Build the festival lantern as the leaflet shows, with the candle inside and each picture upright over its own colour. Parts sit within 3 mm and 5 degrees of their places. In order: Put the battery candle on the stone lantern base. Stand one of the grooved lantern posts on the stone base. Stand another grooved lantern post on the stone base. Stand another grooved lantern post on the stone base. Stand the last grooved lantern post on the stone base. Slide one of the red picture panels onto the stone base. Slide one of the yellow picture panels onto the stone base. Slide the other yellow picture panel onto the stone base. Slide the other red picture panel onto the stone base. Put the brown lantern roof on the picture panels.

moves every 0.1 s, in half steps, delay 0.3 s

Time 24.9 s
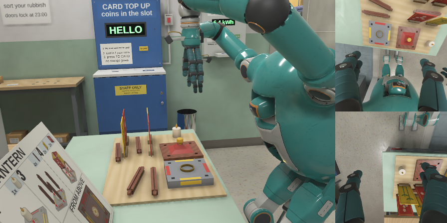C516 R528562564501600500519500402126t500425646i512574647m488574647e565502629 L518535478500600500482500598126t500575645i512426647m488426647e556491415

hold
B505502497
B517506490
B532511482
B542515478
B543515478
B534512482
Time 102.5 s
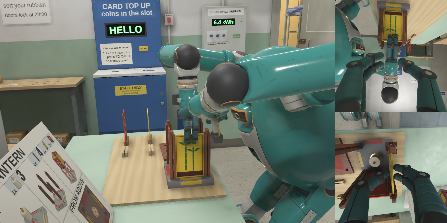C516 R514577444501600491511491401014t500484645i512516646m488516646e503523523 L518551417489549586401500488032t500525645i512476647m488476647e599512363

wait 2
R500474500
R498450504500502500500
R490436524501512498500
R480438553501526498500e491462547
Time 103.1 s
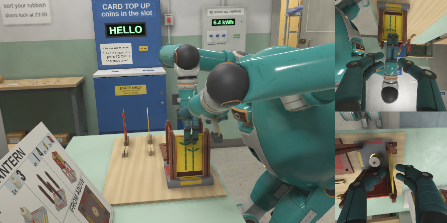C516 R514576444501600491511491401020t500481645i512518646m488518647e503522523 L518551417489549586401500488032t500525645i512476647m488476647e599512363

R465452585501542498500e483466581 Le501504498
R452472610504554497500e478480608
R448492624505562496500e481494616
R447494626505564496500e491492619
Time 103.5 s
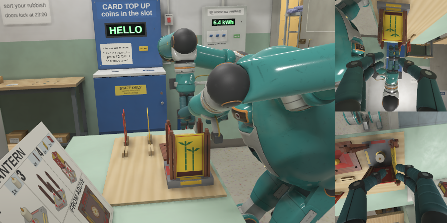C516 R511563452501600491497491400020t500481645i512518646m488518647e501514534 L518551417489549586401499488032t500525645i512476647m488476647e599511363

R449504625505562496500e500498619
R449510626504564497500e509500615
R449512625504562497500
R448512624504562497500
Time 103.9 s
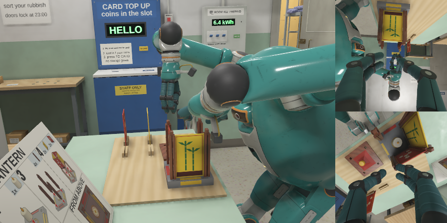C516 R500561479500600493452494412020t500481645i512518646m488518647e499513560 L518551417489549586401500488032t500525645i512476647m488476647e599512363

R448518624505562498500
R449526620504560500500
R453530613503556499500e538512584
R460532601503550499500e537506568
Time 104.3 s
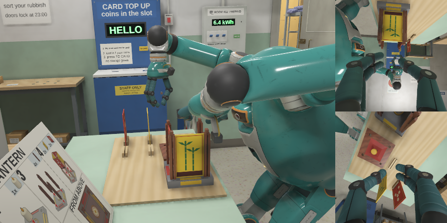C516 R489564507499600496417497444020t500481645i512518646m488518647e504515584 L518551417489549586401499488032t500525645i512476647m488476647e599512363

R469526574502538501500
R479520550502526501500
R489508526502514501500
hold
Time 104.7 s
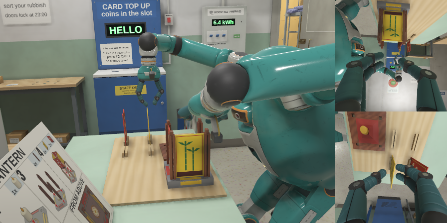C516 R479570530499600498402499481020t500481645i512518646m488518647e512517599 L518551417489549586401499488032t500525645i512476647m488476647e599512363

hold
hold
hold
hold
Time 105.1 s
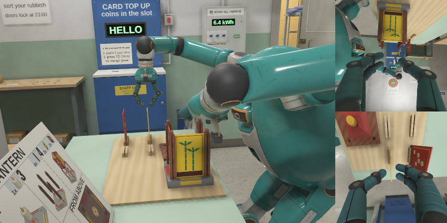C516 R477572535498600499400498490020t500481645i512518646m488518647e513518601 L518551417489549586401500488032t500525645i512476647m488476647e599512363

hold
R500516500
R500532500
R500536500
R498530499499500502500t500503501i500497501m500496500
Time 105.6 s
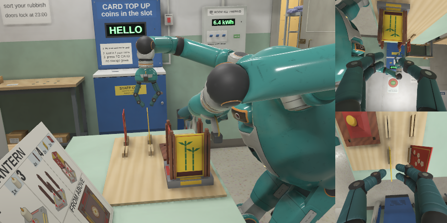C516 R477573535498600499401498490020t500481645i512518646m488518647e513518601 L518551417489549586401499488032t500525645i512476647m488476647e599512363

R500528500t500504501i500496501m500495500
R500524500t500505500i500496500m500495500
R500514500t500506500i500494500m500495500
Rt500506500i500494500m500495500
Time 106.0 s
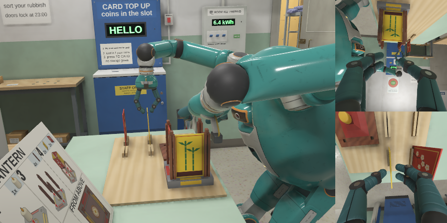C516 R478580535498600499401498490015t500483646i512516647m488515647e512521602 L518551417489549586401500488032t500525645i512476647m488476647e599512363

Rt500505500i500495500m500495500
Rt500506500i500494500m500495500
Rt500505500i500494500m500495500
Rt500512494i500491496m500491496
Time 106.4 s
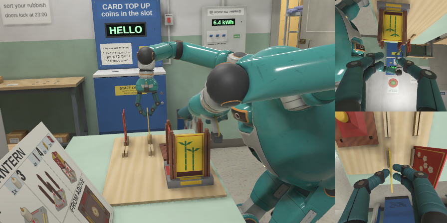C516 R478582535498600499401498490003t500490646i512510647m488510647e512522602 L518551417489549586401500488032t500525645i512476647m488476647e599512363

R500496500t500523485i500482490m500482490
R500476500t500531477i500475484m500475484
R503452495500496500500m500476485
R516434470500480500500t500530479i500475486m500475486
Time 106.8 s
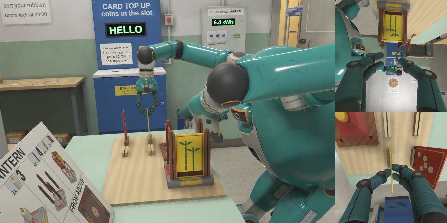C516 R478582535498600499401498490000t500493645i512507647m488507647e512522602 L518551417489549586401500488032t500525645i512476647m488476647e599512363

R532424442500462500500t500530480e485466463
R542420423500448500500e478462446
R547420412498440499500e476466438
R551426405498434499500e475466426
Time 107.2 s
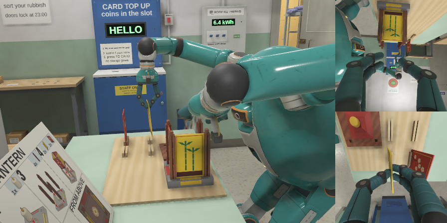C516 R481568528498600498403497475000t500494644i512507646m488507646e511517598 L518551417489549586401500488032t500525645i512476647m488476647e599512363

R555432402498430499500
R556436400497430501500
R555438398497428501500
R555444398497428501500
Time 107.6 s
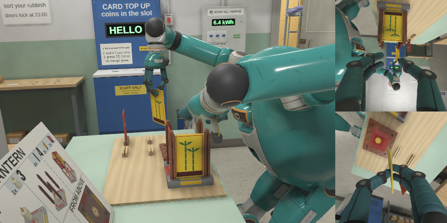C516 R492552508499600496426497432000t500494644i512507646m488507646e505509582 L518551417489549586401500488032t500525645i512476647m488476647e599512363

R557450399496430503500e498472402
R553462406496436503500
R548472415496440503500
R536484435497454501500
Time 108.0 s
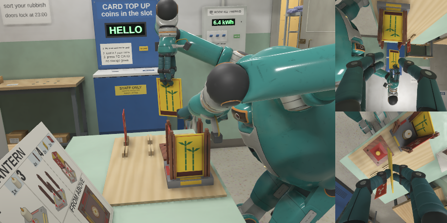C516 R504540486500600494472494404000t500494644i512507646m488507646e503503560 L518551417489549586401500488032t500525645i512476647m488476647e599512363

R523490456497468501500
R511494479497484501500
hold
R500500500
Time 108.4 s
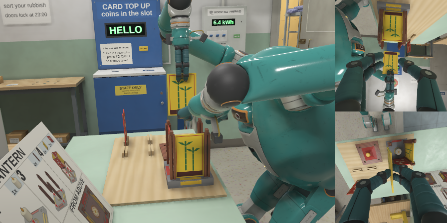C516 R512535471502600493508493401000t500494644i512507646m488507646e504502545 L518551417489549586401500488032t500525645i512476647m488476647e599512363

hold
hold
hold
hold
R499510502498500499500
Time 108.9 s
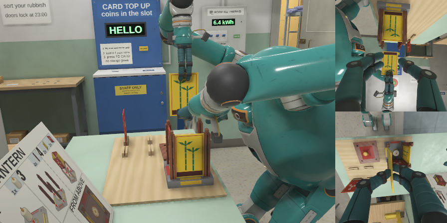C516 R512535470502600492510492401000t500494644i512507646m488507646e504502544 L518551417489549586401500488032t500525645i512476647m488476647e599512363

R496520503496500500500
R497524501496500500500
R500524500
R500524500
R500520500t500529481i500474485
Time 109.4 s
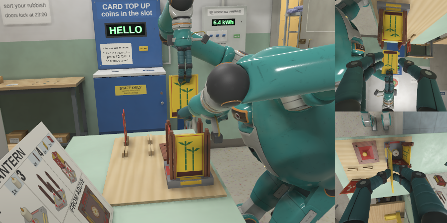C516 R512538470502599490510490401000t500494644i512507646m488507646e503504546 L518551417489549586401500488032t500525645i512476647m488476647e599512363

R500512500
R500504500
hold
hold
